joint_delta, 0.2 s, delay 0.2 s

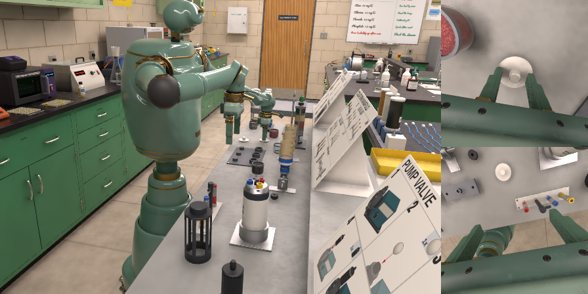R joints 93 64 -83 130 131 -115 104, 360 -258 277, 0 0 -100, 0 -100 0, 110. L joints 18 67 -31 78 95 -84 25, 374 551 26, -1 0 -100, 1 -100 0, 40. Torso joints 384. Base. Camera 601 -1402 645, -23 92 -33, 97 25 3

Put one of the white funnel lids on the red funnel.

L501500500500500499500461 B500500500
